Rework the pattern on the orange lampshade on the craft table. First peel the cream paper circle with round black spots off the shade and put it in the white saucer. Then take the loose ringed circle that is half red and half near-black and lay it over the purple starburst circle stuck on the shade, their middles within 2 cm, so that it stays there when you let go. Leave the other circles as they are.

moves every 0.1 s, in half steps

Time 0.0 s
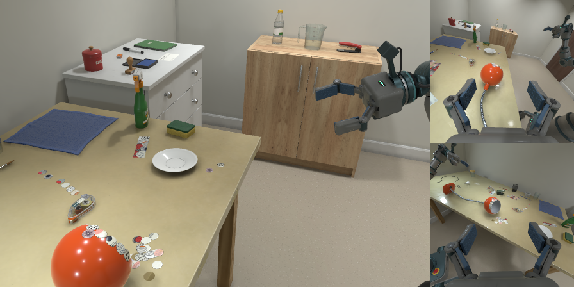C530 R555574414405531493486478597096e637621382 L417589319542522588590480462096e444627234

R502498498 L502496498
R502490498e520482500 L504490498e497484486
R504476498e550450496 L504474498e493456466
R506462497e564424493 L504460498e492436458
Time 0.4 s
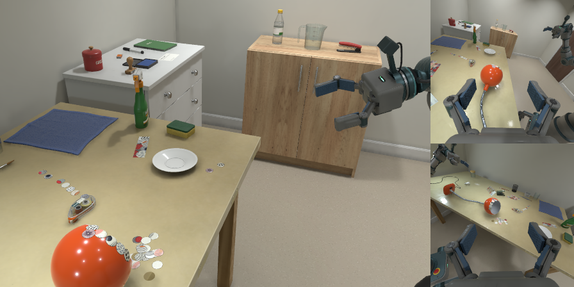C530 R555570414405531493486478597096e642616381 L417585319542522588590480462096e444623231

R506460497e557420491 L504460498e495432462
R504472500e545436492 L502472498e495446468
Re532460495 L500488500e496466478
Le497486490
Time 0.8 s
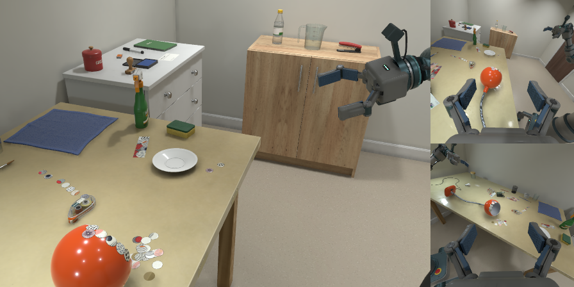C530 R555566414405531493486478597096e653602380 L417581319542522588590480462096e443611224

R502498500 L502498500
hold
hold
R502496498 B500499501
B502495506
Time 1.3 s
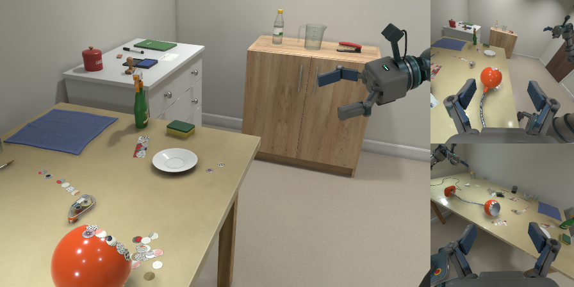C530 R555566414405531493486478597096e653602380 L417581319542522588590480462096e443611223

B505487516
B508477528
B511468540
B515460549
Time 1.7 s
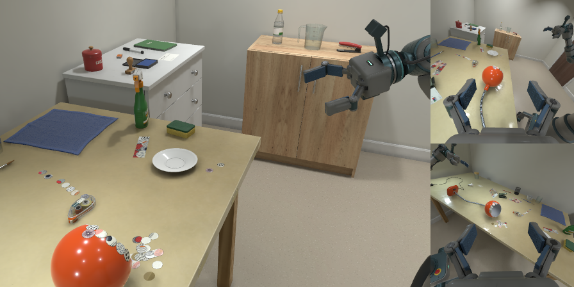C530 R549566419406531486478478595096e651602393 L419582314535521591593480469096e453611221

B518453558
B520448565
B522444572
B524441576
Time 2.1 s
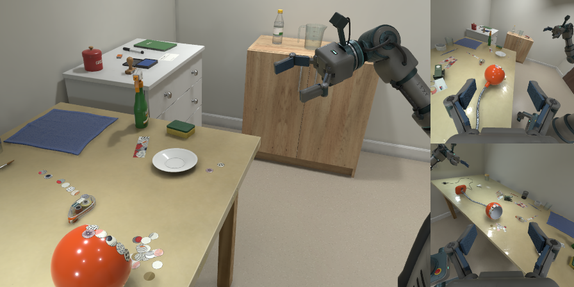C530 R537566434410531468461478589096e640602426 L429581306517522596597480487096e479611220

B526439579
B526438580
B526438580
B525439577
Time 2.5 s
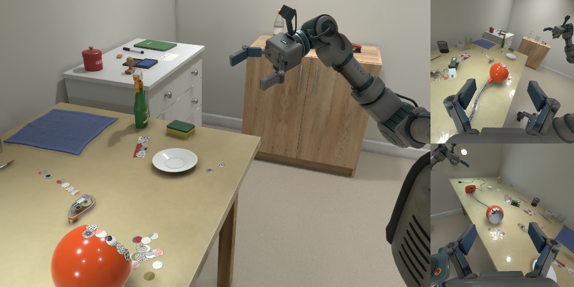C530 R516566447420531448441478578096e618602464 L441581297494522597597480511096e510611225

B524442573
B521447568
B519452561
B516459552
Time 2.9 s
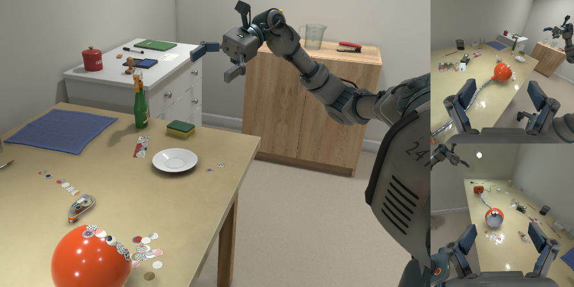C530 R496566455433531433426478564096e592602491 L454581293474522594593480530096e535611236

B513466543
B509475532
B506483521
B502492510
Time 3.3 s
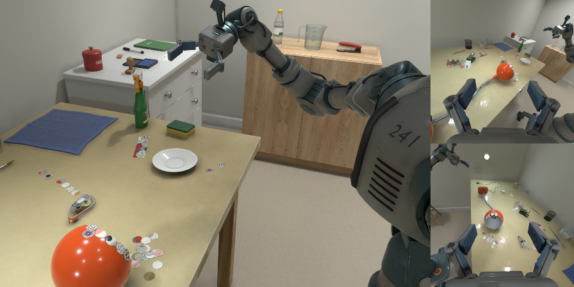C530 R485566457440531426420478556096e577602503 L460581291465522591590480540096e547611243

hold
hold
hold
hold
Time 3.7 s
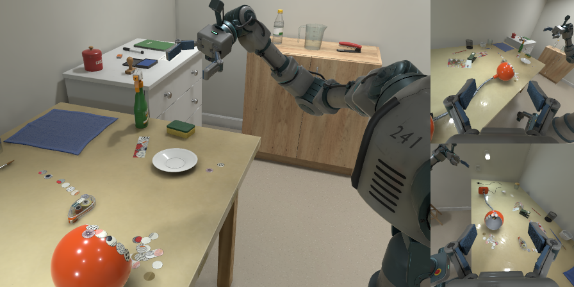C530 R485566455440531426420478556096e577602503 L460581289464522591589480540096e548611243

hold
hold
hold
hold
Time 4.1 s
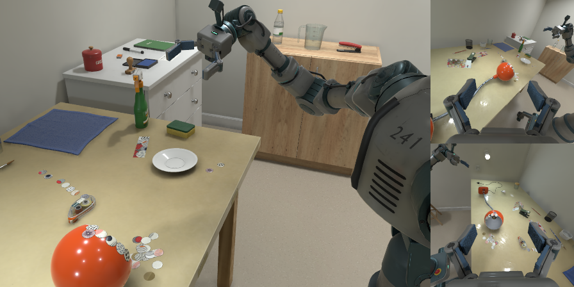C530 R485566456440531426420478556096e577602503 L460581290464522591589480540096e547611243

hold
R495514490503494494460
R488530481507486487460
R482544473508482481460
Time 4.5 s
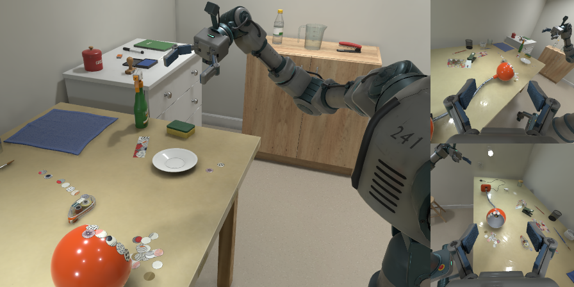C530 R484569454445535424416481551085e574602503 L460581290464522591589480540096e547611243

R477552468508480477460
R477556466510478475460
R477558466512476475476
R477558464512476475500
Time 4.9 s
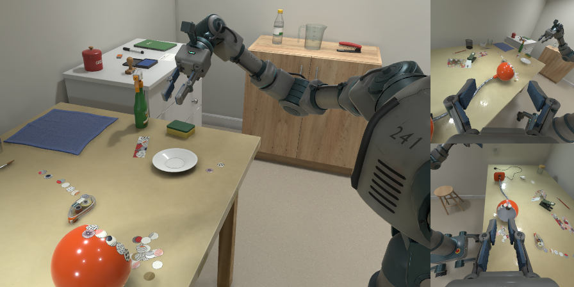C530 R478582446466549420407494536022e562601498 L460581290464522591589480540096e547611243

R475558464512476475500
R475558466512476477500
R477558466512476477500
R477558466512476475500
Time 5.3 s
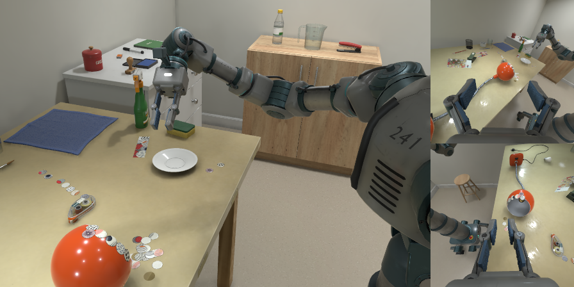C530 R472595439491559420402509518022e548600490 L460581290464522591589480540096e548611243

R477556466512478475500
R475558466512478475500
R475558466512476477500e435468443
R477556466510476477500e437456443
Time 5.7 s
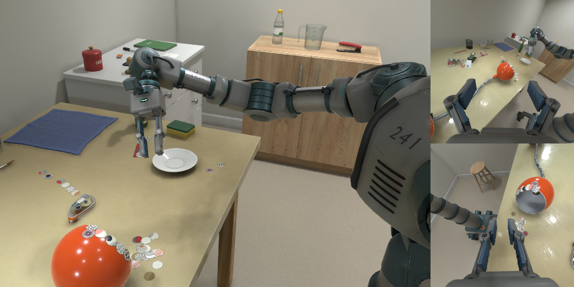C530 R467607432514564425403525504022e534596478 L460581290464522591589480540096e548611243

R479556468510480479500e438456437
R485556461509486483500e448472436
R488554457507490489500
R492550457
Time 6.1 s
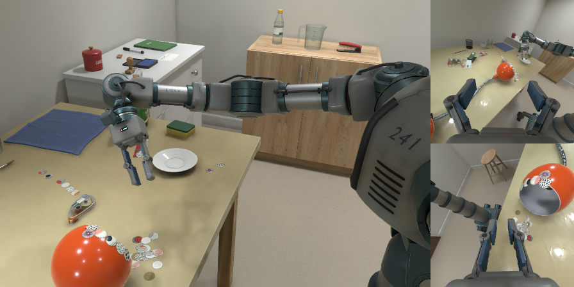C530 R462621422535565433409541492022e524590466 L460581290464522591589480540096e548611243

R496544458
R499538464
R501532470
R500524476
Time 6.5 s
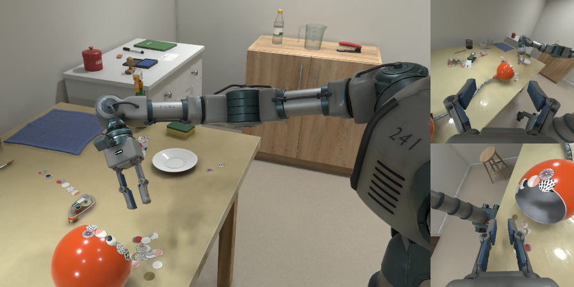C530 R461630414535566433409541492022e522593460 L460581290464522591589480540096e548611243

R500518482
R503508490
R504502498
hold
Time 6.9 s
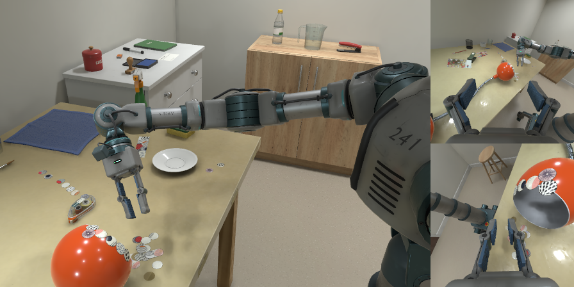C530 R461633411535566433409540492022e522595458 L460581290464522591589480540096e548611243

hold
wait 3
R506494503
R508494503
hold
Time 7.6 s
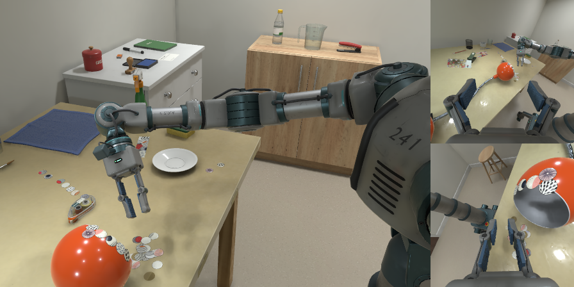C530 R461633412535566433409540492022e522595459 L460581290464522591589480540096e548611243

R504496502
hold
hold
R499504484
R491512469
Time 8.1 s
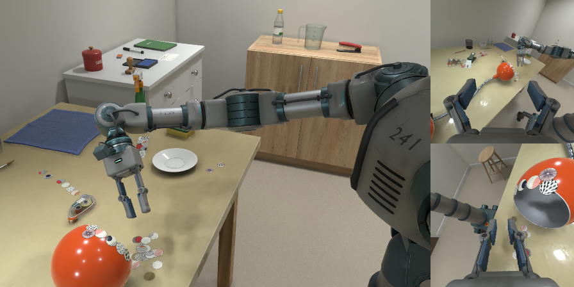C530 R461633412535566433409540492022e522595458 L460581290464522591589480540096e548611243

R489516461
R487516461502502500500
R491514463
R495512468
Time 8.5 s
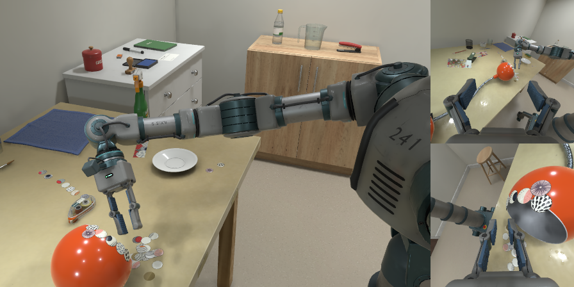C530 R457637402535566433409541493022e518594449 L460581290464522591589480540096e548611243

R500512476
R504512482
R509510485
R509508491
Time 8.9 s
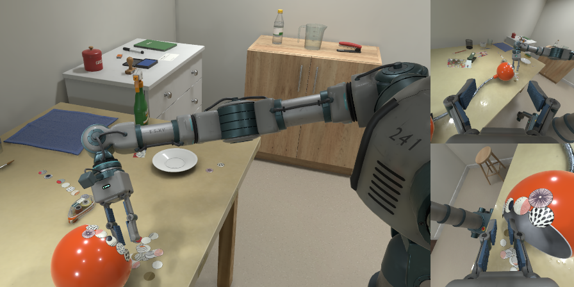C530 R457640398535566434409541493022e518595445 L460581290464522591589480540096e548611243

R508502497
R506498499
hold
hold
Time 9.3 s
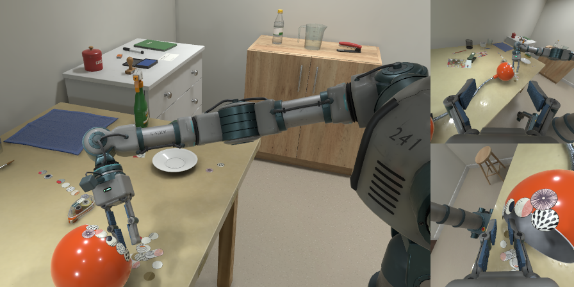C530 R458641397535566434409541493022e518596446 L460581290464522591589480540096e548611243

R506502496500502500500
R509506489502502502500
R509506489
R507502493
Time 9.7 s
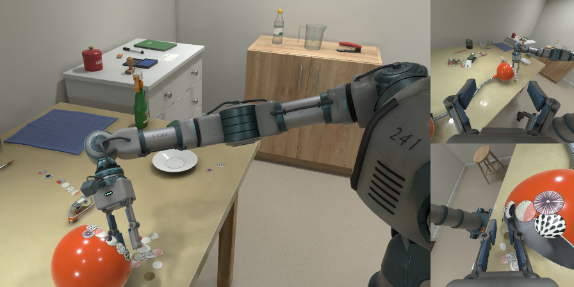C530 R458643395534567434409540494022e519598447 L460581290464522591589480540096e548611243

hold
hold
hold
R504496502500500500478
hold
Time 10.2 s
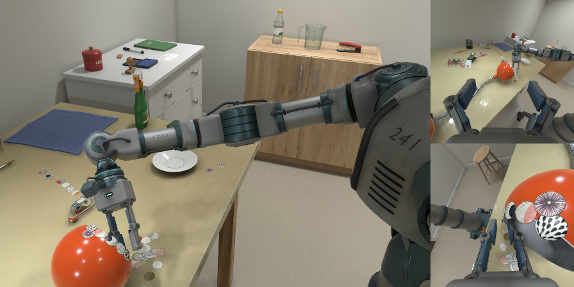C530 R459643394534567434409540494017e519598446 L460581290464522591589480540096e548611243

hold
hold
hold
hold
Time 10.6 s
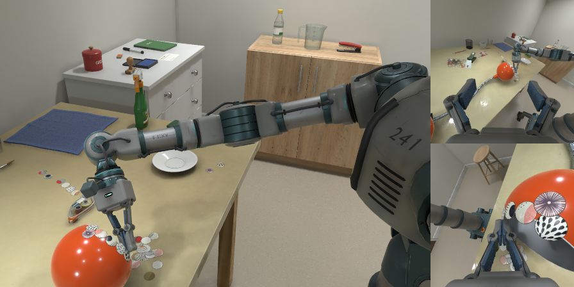C530 R459643394534567434409540494000e519598446 L460581290464522591589480540096e548611243

hold
hold
R504498504
R504500506
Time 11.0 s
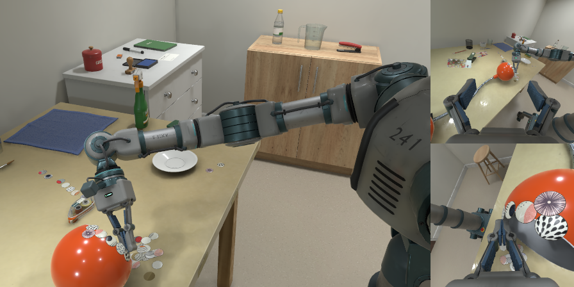C530 R459643395534567434409540494000e519598446 L460581290464522591589480540096e548611243

R507504507
R509504509
R512502517
R512496525
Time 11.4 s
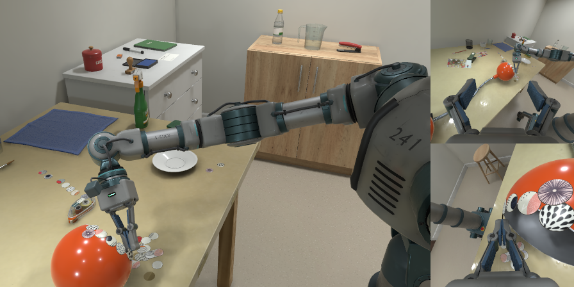C530 R460644397534567434409540494000e520599448 L460581290464522591589480540096e548611243

R511488537
R508482547500500500500
R508478566502498500500
R509478580508496501500
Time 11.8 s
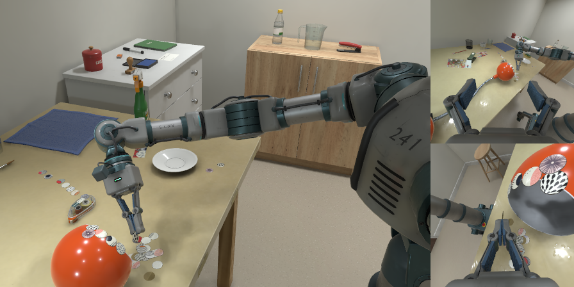C530 R461641409534568435409540494000e522598455 L460581290464522591589480540096e548611243

R510486593516490503500
R513496601524486502500
R513500605530484501500
R513502605532482503500
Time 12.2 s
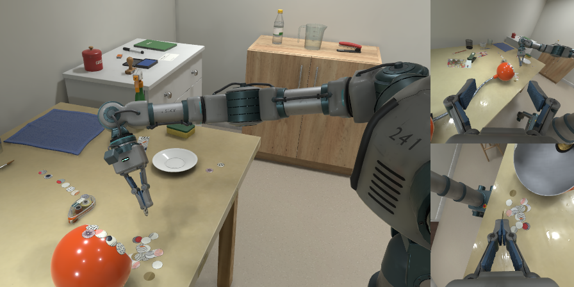C530 R463641430538579452409540493000e522592462 L460581290464522591589480540096e548611243

R513502607533480505500
R513504607532480503500
R513504607532482503500
R513502607532482503500
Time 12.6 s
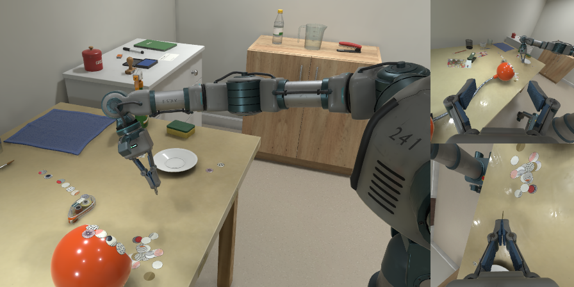C530 R465642453541588477409540489000e523587466 L460581290464522591589480540096e548611243

R513502607533480505500
R513500605533480505500
R513502607532482503500
R511502605532482503500
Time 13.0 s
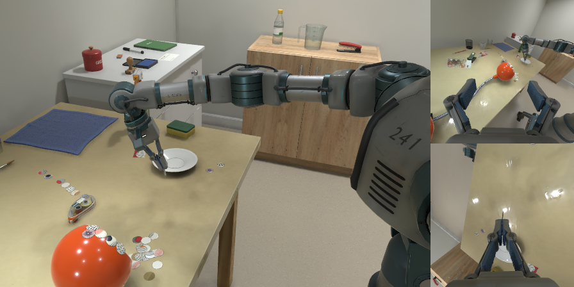C530 R467643473540591500409540486000e525583471 L460581290464522591589480540096e548611243

R511502605533482505500
R511500605533482505500
R513500603530482503500
R512502597528482504500
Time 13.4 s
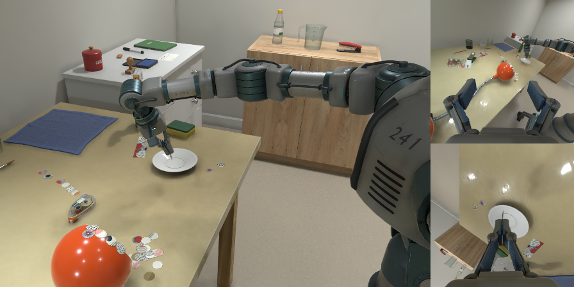C530 R469643496537589526410541484000e529582477 L460581290464522591589480540096e548611243

R511510585522486504500
R512518575516490503500
R515528563510494501500
R516534551
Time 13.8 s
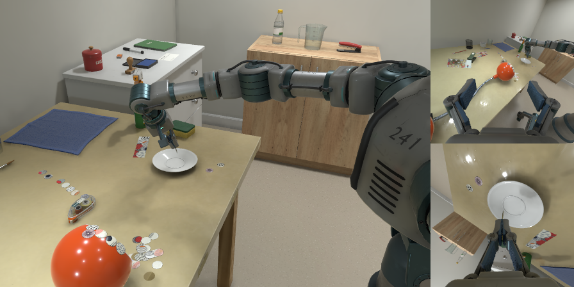C530 R472648513533585540411543482000e531583480 L460581290464522591589480540096e548611243

R515534539502498502500
R513530531
R510522525
R510516517
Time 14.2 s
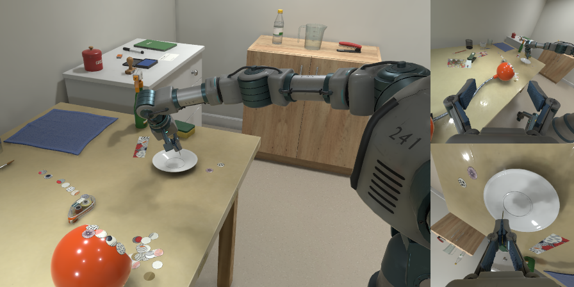C530 R474655520532585541411542482000e532586480 L460581290464522591589480540096e548611243

R507508509
R504502506
hold
hold
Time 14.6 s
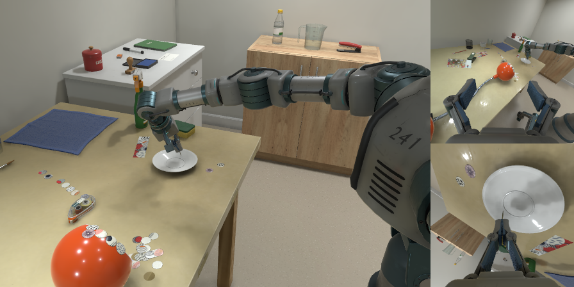C530 R474656521532585541411542482000e532587479 L460581290464522591589480540096e548611243

hold
hold
R505504494
R505512490
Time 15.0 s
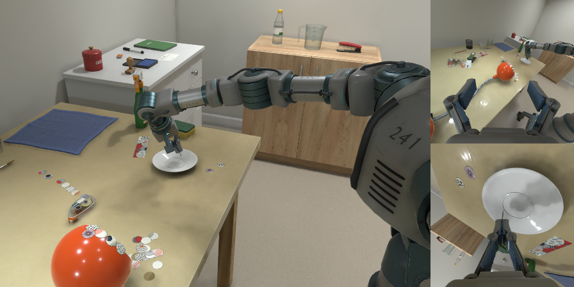C530 R474656520532585541411542482000e532587479 L460581290464522591589480540096e548611243

R505514490500502500500
R505512492
R505508494
R505506494
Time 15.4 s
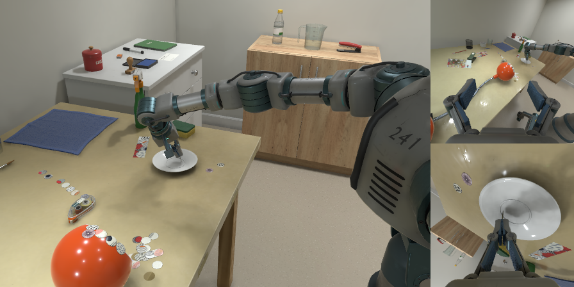C530 R474660518532585541411542483000e532589478 L460581290464522591589480540096e548611243

hold
hold
hold
R500502500500500502510
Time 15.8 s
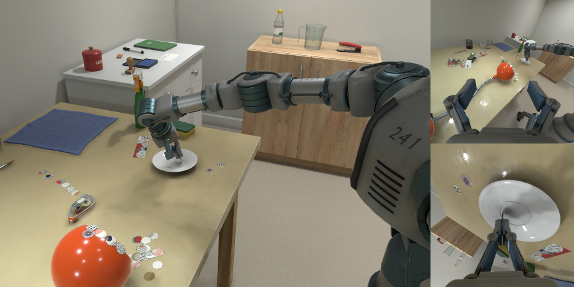C530 R474660518532585541411542483000e532589478 L460581290464522591589480540096e548611243

R496506500499500506507
R494506499497500516500
R496504500494500527500
R500504502493500533500
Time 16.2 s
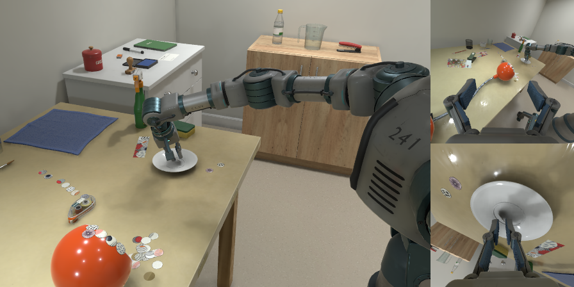C530 R473662518520590539406529482013e536589484 L460581290464522591589480540096e548611243

R502504502493500533500
R502504500493500531500
R500504500492500529500
R502504500492500529500
